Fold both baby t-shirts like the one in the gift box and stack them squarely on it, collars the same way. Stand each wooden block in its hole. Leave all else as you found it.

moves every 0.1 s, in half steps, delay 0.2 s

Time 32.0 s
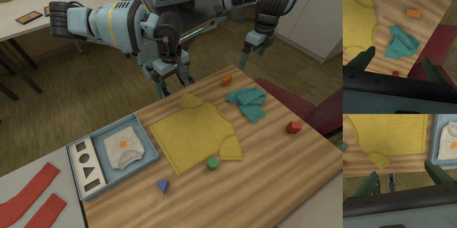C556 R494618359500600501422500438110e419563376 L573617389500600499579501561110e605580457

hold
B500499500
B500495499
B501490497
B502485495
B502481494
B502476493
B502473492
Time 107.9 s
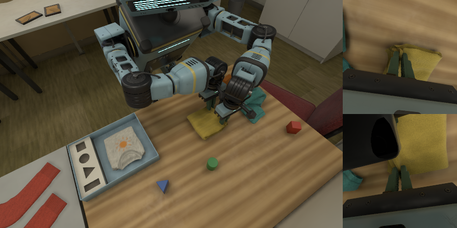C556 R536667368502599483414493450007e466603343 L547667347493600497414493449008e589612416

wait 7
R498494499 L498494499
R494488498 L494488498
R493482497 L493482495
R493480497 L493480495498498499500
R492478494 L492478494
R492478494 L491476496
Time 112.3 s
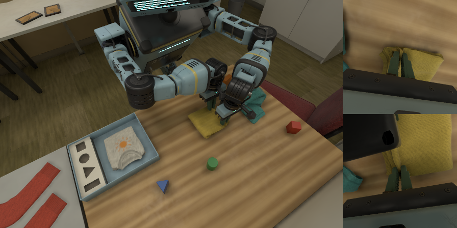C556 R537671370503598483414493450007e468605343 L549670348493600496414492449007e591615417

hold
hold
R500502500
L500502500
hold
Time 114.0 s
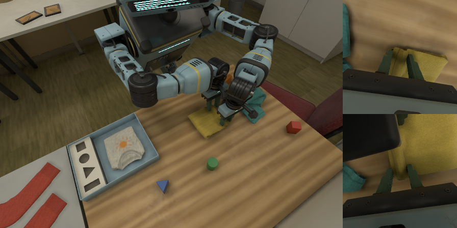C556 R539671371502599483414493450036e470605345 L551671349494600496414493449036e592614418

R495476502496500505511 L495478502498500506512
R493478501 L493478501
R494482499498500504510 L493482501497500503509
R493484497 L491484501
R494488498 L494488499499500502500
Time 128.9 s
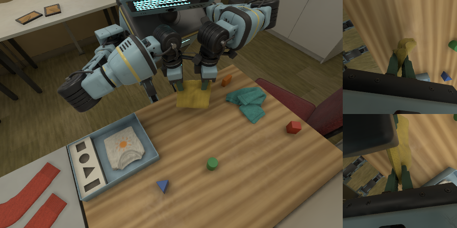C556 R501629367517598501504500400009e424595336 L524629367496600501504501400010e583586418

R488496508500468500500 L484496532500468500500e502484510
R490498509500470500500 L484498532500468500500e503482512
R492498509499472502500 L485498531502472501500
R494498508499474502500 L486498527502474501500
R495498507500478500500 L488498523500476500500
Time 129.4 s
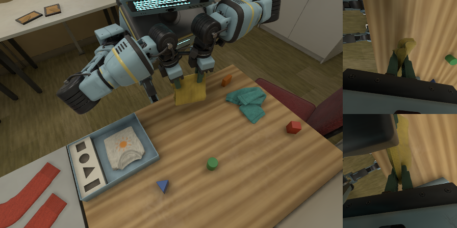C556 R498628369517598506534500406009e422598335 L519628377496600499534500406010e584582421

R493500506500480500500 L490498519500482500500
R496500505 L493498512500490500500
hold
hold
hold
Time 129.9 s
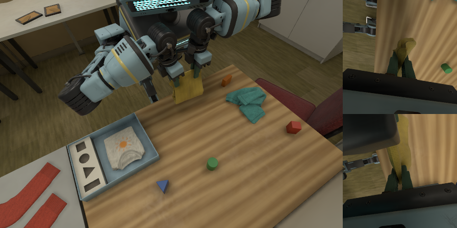C556 R496627371515599509551500414009e422599335 L516627382496600499551501414010e584579422

hold
hold
hold
B500498500
B500495500
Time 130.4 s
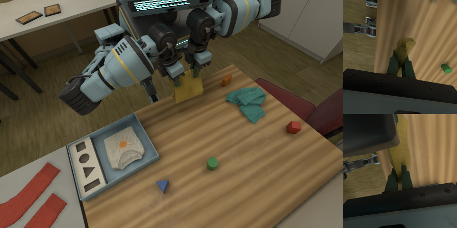C556 R497627371515599509550500414009e422599335 L516627382496600499551501414010e584579422

B500492500
B500488500
B500485500
B500481500
B500478500
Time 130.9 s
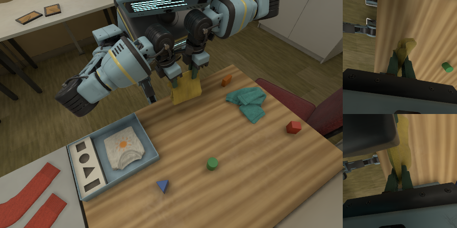C556 R494627370515599508550500414009e420599333 L513627381496600499551501414010e581579421

B500475500
B500472501
B500470501
B500468500
B500466500
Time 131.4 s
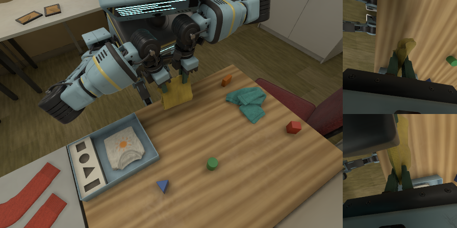C556 R483627363515599509550500414009e409599327 L503627374496600499551501414010e570579414

B500464500
B500463500
B500462501
B500462501
B500462500
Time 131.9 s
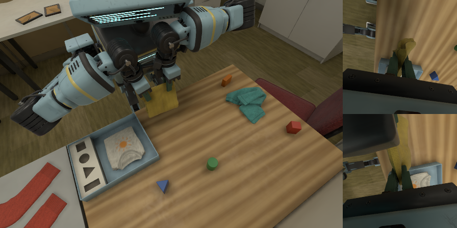C556 R467627353515599509550500414009e393599317 L486627364496600499551501414010e554579405

B500462500
B500462500
B500463501
B500464501
B500466500
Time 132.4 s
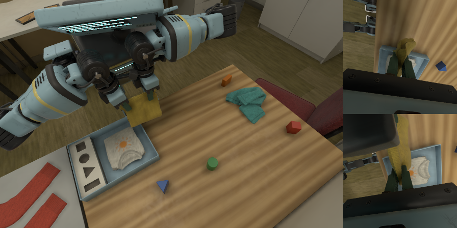C556 R449627343515599509551500414009e375599306 L468627354496600499551501414010e536579394

B500468500
B500470500
B500472500
B500475500
B500478501
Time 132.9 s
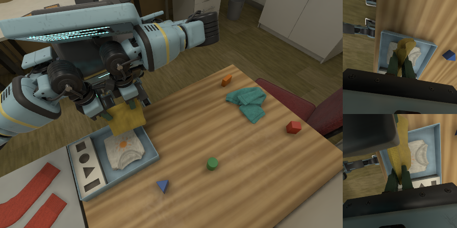C556 R432627332515599509551500414009e357599295 L452627343496600499551501414010e518579383

B500481501
R500500500500498500500 B500484500
R500500500 B500488500
B500492500
L502500501500498500500 B500495500
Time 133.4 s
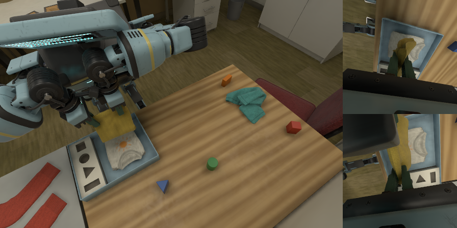C556 R424627327515599509551500414009e350599290 L443627338496600499551501414010e511579379

hold
hold
hold
hold
hold
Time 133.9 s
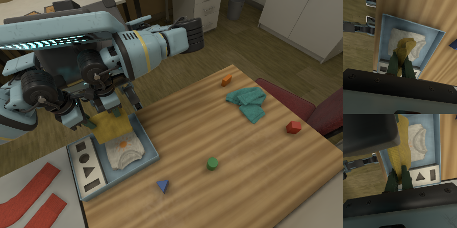C556 R422627326515599509551500414009e348599289 L441627337496600499552501414010e509579378

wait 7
R501506503504500502500 L498506499504500502500
R503510503507500505500 L496510500507500503500
R501514503510500507500 L496514500510500507500
R498516504512498507500 L497516501512500507500
R497518503512498507500 L498518504512500507500
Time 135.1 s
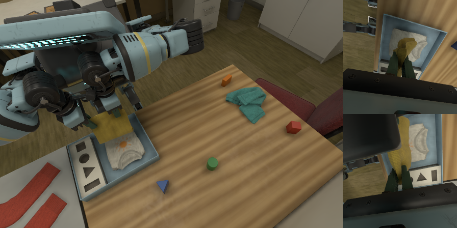C556 R422629326513599511551503414009e348600289 L440628337495600502552504414010e509581377

R498520504514500508500 L498520504514500508500
R498520504516500509500 L498520504514498508500
R498520506516500509500 L498520504516500509500
R497520503514500508500 L497520503515500511500
R497522503516500509500 L497522503515500511500
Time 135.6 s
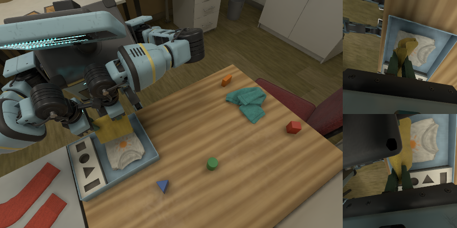C556 R421633327506597524551518416009e350604288 L440633338488598514551518416010e510587374

R498520504516500509500 L498522504516500509500
R498520504514500508500 L498520504514500508500
R498518504512500507500 L498518504512500507500e502514496
R498516504512500507500 L498516504512500507500e502516496
R498514504510500507500 L497514503510500507500
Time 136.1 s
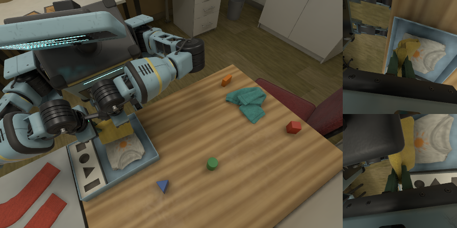C556 R421639328498593537548533419009e350610288 L439639339479594527548534419010e511595372

R497512503508500506500 L497512501508500506500
R497506501506500502500 L500506500506500502500
hold
hold
hold
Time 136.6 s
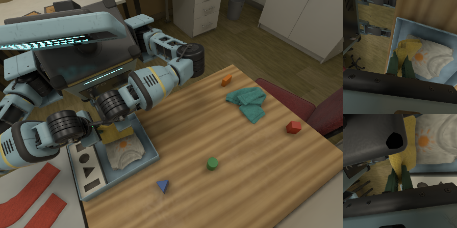C556 R420642329494589544546542422009e351613287 L439642339474590535546543422010e511599371

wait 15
R498500506506496502500 L493498510504496502500
R495502511510492502500 L488498519510492502500
R492504514514490502500 L486500522514490502500
R489506515514490502500e502508501 L486500522514490502500
R491506516514490502500 L486500522516490503500
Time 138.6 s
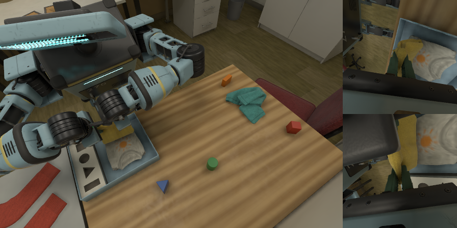C556 R420643330492588547548545425009e351614287 L438642341473589537548546425010e511599371

R491504516516490503500 L487502521516490503500
R493506512516492504500 L491504516514492504500
R496506509514496504500 L493502510514496504500
R498508506511498505500 L496504505513498505500
R499510502510498507500 L497510503510498507500
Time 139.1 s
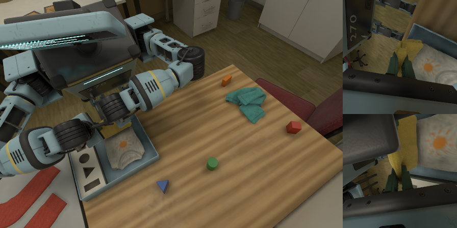C556 R417644334485580558553556436009e352618287 L434643347468582546553556437010e511602370

R499514502510500507500 L500514500508500506500e499510497
R499516502511500505500 L502514501508500506500e499510497
R497516501507500503500 L499514502507500503500e499514497
R500514500505500504500 L500516500506500502500
R502512496 L502512494
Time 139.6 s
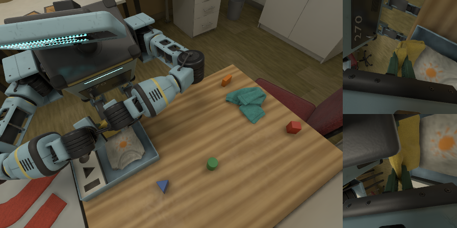C556 R417647335481573566550565443009e352622287 L434645348463576554550565443009e511606370

R504510491499502502500 L507510490501502503500
R508508486 L511510485
R510508481499504502500 L513510479498504504500
R511508479498504504500 L514510478497504503500
R511508479498504504500 L515510476497504503500
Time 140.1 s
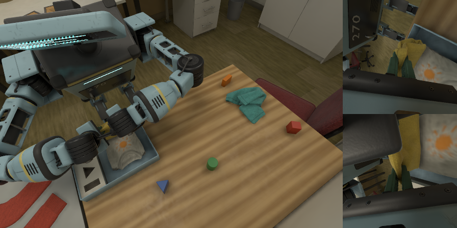C556 R418650333480572567548566443009e353624288 L435649346462574556549567444009e511609369

R513510479497504503500 L515514476497504503500
R514512478497504503500 L515516476497504503500
R512514477497506503500 L515518476497506503500
R512516477495506502500 L515520474495506502500
R511518479495504502500e509494499 L515520476495504502500
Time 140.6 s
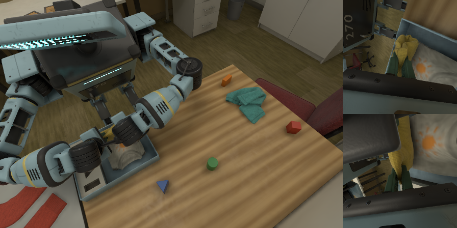C556 R421653327481573566544567440009e356625288 L439652339462574555544567440009e509612368

R512516481495504502500 L514518478496504500500
R512514481494504499500 L510518481496504500500e492498494
R510516482494502499500 L510516482494502499500
R508516486494502499500 L510516482493502497500
R508516486494502498500 L511516485494502498500
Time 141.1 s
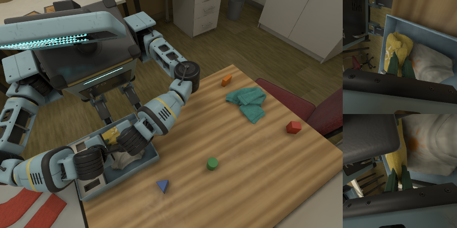C556 R425658321483576563540564434009e358624288 L443658332464576553540565435009e507614366

R506516485494502498500 L508516486494502498500
R505514487494502498500 L508516486493502497500
R506512492494500498500 L507512490
R505510493494500498500 L505510493496500498500
L502506496496500498500
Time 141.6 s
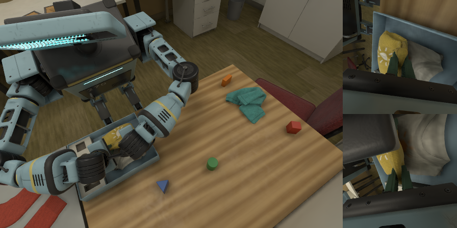C556 R427662318485579559540560431009e358625288 L445662328466580550541560431009e506615365

R501502498
hold
hold
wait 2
R500498500496500498510 L501500498498500499510
R501498498494500498511 L503500497496500498511
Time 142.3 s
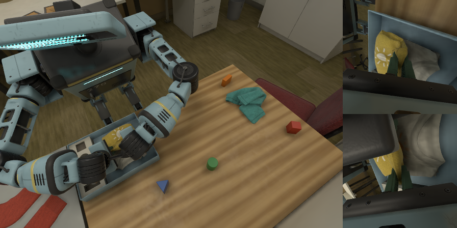C556 R427663317486581557541558429009e358625288 L446663327467581548542558430009e506615365

R502498496493500495500 L503500497493500497500
R502500496492500494507 L502500494491500496507
R502500496490500493500 L502500494489500495500
R504500495488500493506 L504502495490500493505
R505500493488500493500 L505500493488500493500
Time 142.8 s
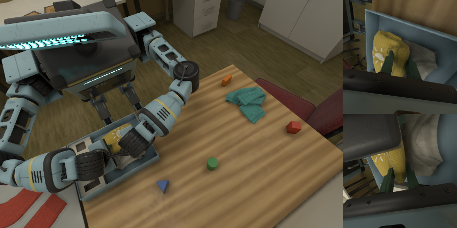C556 R428663316488584553543553427027e357624288 L446663327469584544543554427028e507614366

R505502493488500493503 L503500493488500493503
R504502491488500493500 L503500493488500493500
R504500491488500493500 L506502492486500492500
R507500490486500492500 L507502490486500492500
R507502488484500491500 L507502488484500491500e503482503
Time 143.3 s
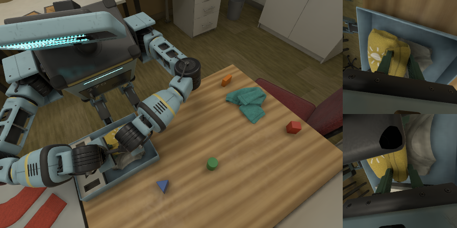C556 R429663314494590543546541421036e355623287 L447663325475591534546542422036e508611367

R509504484482500490500 L511502485483500488500e504478506
R509504484482500490500 L512502483482500490503e503482503
R512504483484500491500e494490499 L510504482484500491500e503486503
R510502481486500492500 L510504482486500492500
R511500479488500493500 L511502479488500493497
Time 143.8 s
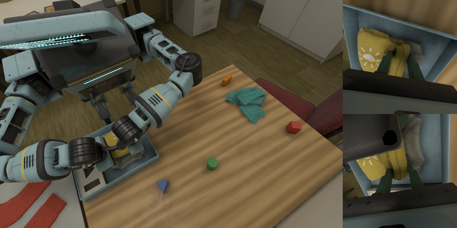C556 R431664311502596529549524416036e353621287 L450664321483597520549526417038e509607368

R512504477492500494500 L514502478492500494500
R515502476493500497500 L515502476493500495500
R515502476493500497500 L515502476493500497500
R512502481493500495500 L512502483493500497500
R507500488495502496500 L507500488494500498500
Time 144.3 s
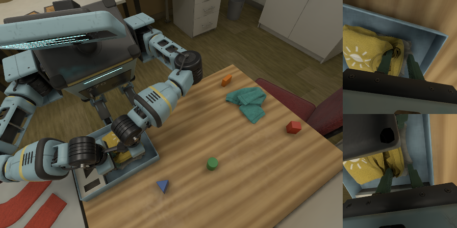C556 R434664305508598520550513415036e353620287 L453664315489599510550514415036e509605368

R502494494494500498500 L503494493495500496500
R501486498493500497497 L501486498495500496497
R500476500493500495500 L500476500493500497500
R500468500495500496496 L500468500493500497496
R500464500494500498500 L500462500495500496500e498470504
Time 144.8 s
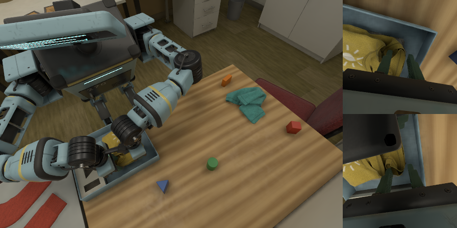C556 R436663302511598514550506414035e354619287 L455663312493600505551508414035e509604368

R500462500494500498500e500474500 L500462500497500497500e498470506
R500462500 L500464500496500498500
R500466500498500499500 L500468500496500498500
R502482501498500499500 L500482500
hold
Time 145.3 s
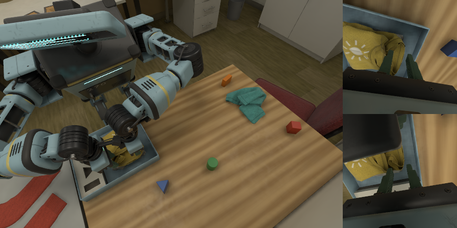C556 R436653302514599509550501414031e353614287 L455653312495600500551502414031e509597370

R500500500
L500500500
R499500502500500500493 L499500502500500500494
R495502511501500498500 L496500509497500501500
R491502520503500497494 L490502518497500503491
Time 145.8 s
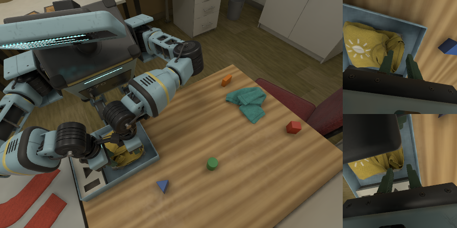C556 R436651302515599508550500414029e353613287 L455651312496600499551501414031e509596370

R489504526503500497500 L485504524
R487506529502498496494 L485506526498500504494
R486508529502498494500 L485508526497500503500
R488508528504500495496 L486508527497500503497
R489508526 L488510523e508496508
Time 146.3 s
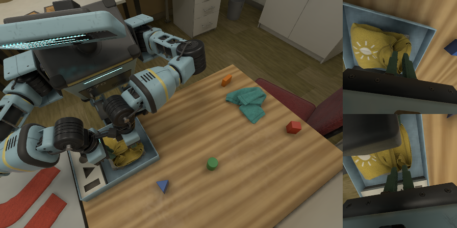C556 R433652309518598510551500414012e349615287 L451652319493600496551500414012e512596372

R491510520 L490512518
R492516514 L492514514
R493520510 L492520509
R494524508 L495524507
R495528507500500500503 L497528507500500500503
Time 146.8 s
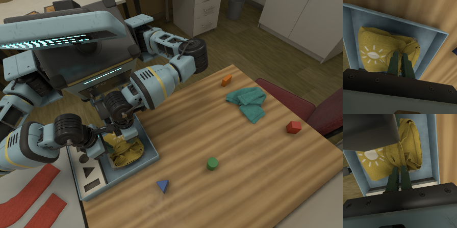C556 R431655314519597512551500414007e347616288 L449655323493600495551500414009e513596373

R498526506500500500503e496508500 L498526506500500500503
R498522504500500500496e496504500 L497522503500500500496
R502516496 L501516498
R504512491 L506512492
R509508484 L511508485
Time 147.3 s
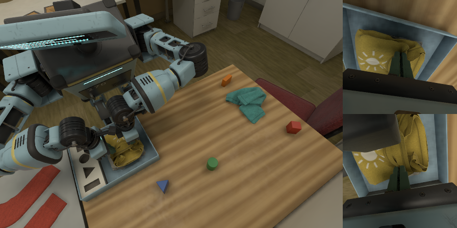C556 R430662315519597512551500414002e346619288 L448662324493600495551500414004e514600373

R513508479 L513508479500500500497
R514508478 L514508478
R513508479 L511508479500500500506
R513508479 L510508481
R510510481 L512510481
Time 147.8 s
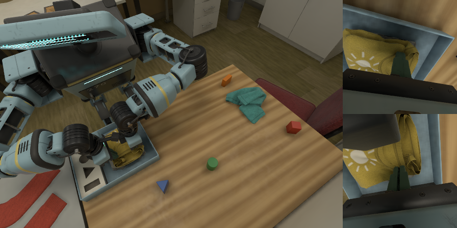C556 R433665310519597512551500414002e348621288 L451665319493600495551500414002e513603372

R510510482 L512510481e495502496
R510510482 L510512482
R510510482 L510510482
R510510482 L510508482
R512506481 L513506479
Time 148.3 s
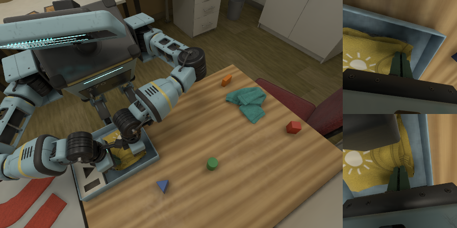C556 R436667305519597512551500414002e349622288 L454667314492600496551500414002e512604371

R513504479 L513506479
R511504479 L513506479
R510504481 L513506479
R509504484 L510506482
R507502488500500500505 L508506486500500500505
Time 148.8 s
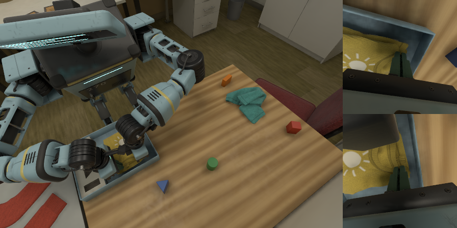C556 R439668300519597512551500414002e352623288 L457668309492600496551500414002e511606370

R505496493 L505500493
R501490498500500500503 L502492496498498499504
R499480502 L500482500
R498470504498500499505 L498472504500500500503
R498466506e498478499 L498466506e503476503
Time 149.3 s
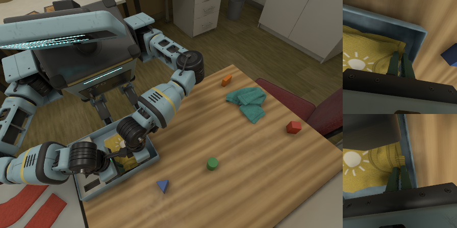C556 R440666298519597512551501414007e353622287 L458666307493600495551500414009e511605369

R496468505500500500508e498478499 L496466505500500500508e501474503
R495468507e498482499 L495468507
R494470508500500500511e498486499 L494470508500500500511
R493470512e494486499 L493470512
R491472516502500501509e496486500 L491472516500500500509
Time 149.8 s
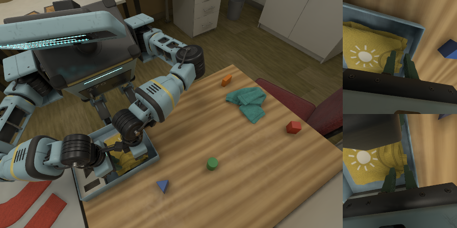C556 R439658300519597511551500414026e352618287 L457658309492600495551500414026e511601370

R494474515 L491474516
R495478513 L493480512
R494488508500498500500 L495488507
hold
hold
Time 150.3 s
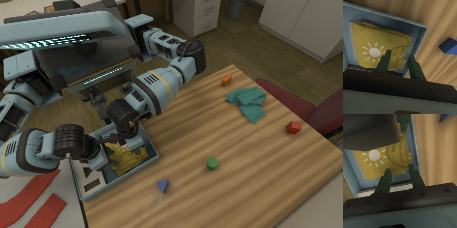C556 R437651303519597512551500414040e352614287 L455651313492600495551500414040e511597372

hold
R492502518500500500497 L490502519
R484502537498502499496 L480502537500500500497
R477504549 L474504550498500499500
R475506554499500497500 L473506554498500499496e507488509
R475510554499500497500 L471510553e503486508
